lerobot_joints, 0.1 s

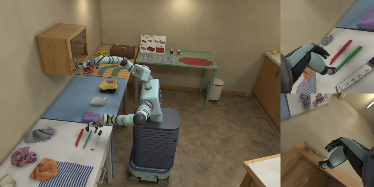R joints 126 51 -77 75 72 -45 -21, 730 -57 462, 96 -22 -17, 22 97 0, 44, tips 12 11 104, 18 68 105, 4 68 105. L joints 49 120 -48 127 69 -31 67, 495 397 122, 21 -1 -98, -98 5 -21, 42, tips 13 -12 105, 18 -67 105, 4 -67 105. Torso joints 150. Base. Camera 52 1521 1227, 6 -84 -54, -99 -10 5
{"right_j1.pos": 126.3, "right_j2.pos": 51.2, "right_j3.pos": -76.5, "right_j4.pos": 74.8, "right_j5.pos": 71.7, "right_j6.pos": -44.8, "right_j7.pos": -21.0, "right_grip.pos": 55, "right_thumb_x.pos": 12.4, "right_thumb_y.pos": 11.2, "right_thumb_z.pos": 104.5, "right_index_x.pos": 17.7, "right_index_y.pos": 68.0, "right_index_z.pos": 105.1, "right_middle_x.pos": 3.7, "right_middle_y.pos": 67.8, "right_middle_z.pos": 105.3, "left_j1.pos": 48.6, "left_j2.pos": 119.7, "left_j3.pos": -47.6, "left_j4.pos": 126.8, "left_j5.pos": 68.6, "left_j6.pos": -30.7, "left_j7.pos": 66.7, "left_grip.pos": 52, "left_thumb_x.pos": 12.9, "left_thumb_y.pos": -12.1, "left_thumb_z.pos": 104.6, "left_index_x.pos": 17.6, "left_index_y.pos": -66.7, "left_index_z.pos": 105.1, "left_middle_x.pos": 3.6, "left_middle_y.pos": -66.8, "left_middle_z.pos": 105.2, "t1.pos": 149.8, "forward.pos": 0.0, "left.pos": 0.0, "turn_left.pos": 0.0}

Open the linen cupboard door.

{"right_j1.pos": 125.7, "right_j2.pos": 50.0, "right_j3.pos": -76.5, "right_j4.pos": 71.7, "right_j5.pos": 72.5, "right_j6.pos": -43.0, "right_j7.pos": -24.0, "right_grip.pos": 55, "right_thumb_x.pos": 12.4, "right_thumb_y.pos": 11.5, "right_thumb_z.pos": 104.6, "right_index_x.pos": 17.6, "right_index_y.pos": 68.5, "right_index_z.pos": 105.1, "right_middle_x.pos": 3.5, "right_middle_y.pos": 67.2, "right_middle_z.pos": 105.0, "left_j1.pos": 48.6, "left_j2.pos": 119.7, "left_j3.pos": -47.6, "left_j4.pos": 126.8, "left_j5.pos": 68.6, "left_j6.pos": -30.7, "left_j7.pos": 66.7, "left_grip.pos": 52, "left_thumb_x.pos": 12.8, "left_thumb_y.pos": -12.2, "left_thumb_z.pos": 104.6, "left_index_x.pos": 17.7, "left_index_y.pos": -66.9, "left_index_z.pos": 105.2, "left_middle_x.pos": 3.4, "left_middle_y.pos": -67.3, "left_middle_z.pos": 105.4, "t1.pos": 149.8, "forward.pos": 0.1, "left.pos": 0.0, "turn_left.pos": 0.0}
